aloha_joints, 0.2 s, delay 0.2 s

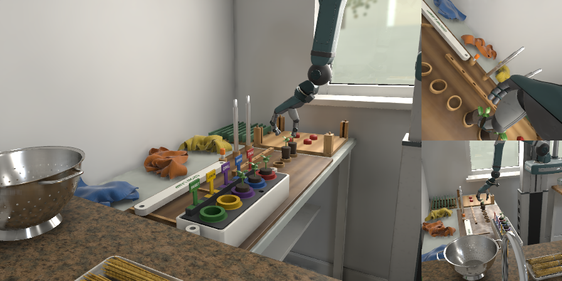R joints 92 53 118 -29 -8, 50 -496 125, -8 0 -100, 7 -100 0, 42, tips 15 18 125, 21 76 125, 4 76 126. Torso joints 824. Base. Camera 1188 -27 427, -79 -56 -26, -57 82 -4
[1.611, 0.932, 2.063, -0.502, -0.140, 0.44, 0.015, 0.018, 0.125, 0.021, 0.076, 0.125, 0.004, 0.076, 0.126, 0.824, 0.000, 0.000, 0.000]

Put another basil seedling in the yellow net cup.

[1.631, 0.936, 2.056, -0.502, -0.148, 0.44, 0.015, 0.018, 0.125, 0.021, 0.075, 0.125, 0.004, 0.076, 0.125, 0.824, 0.000, 0.000, 0.000]
